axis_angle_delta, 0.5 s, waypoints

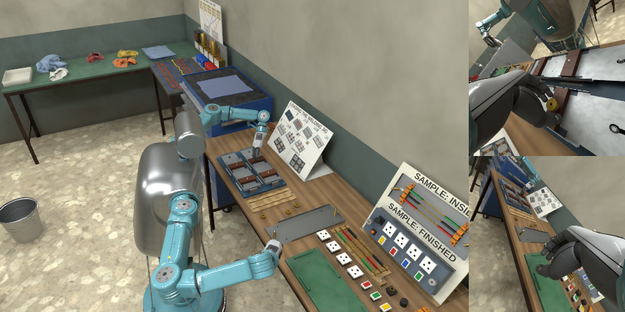R 391 -437 192, 15 21 -97, 55 79 26, 22, tips 15 29 124, 22 65 125, 4 65 125. L 501 375 66, 1 0 -100, 38 92 0, 40, tips 17 -15 125, 24 -71 126, 6 -69 125. Base. Camera 173 -1203 1198, 10 81 -57, 99 -15 -4

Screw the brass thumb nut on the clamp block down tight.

right position: 0.0 0.0 0.0; gripper: 2.2; thumb: 0.0 0.0 0.0; index: 0.0 0.0 0.0; middle: 0.0 0.0 0.0
left position: -0.3 0.1 -0.1; rotation: -0.01 0.02 1.00 28.8; gripper: 3.1; thumb: -0.1 -0.8 0.0; index: 0.0 0.1 0.0; middle: 0.0 0.0 0.0
base: 0.0 0.0 0.0
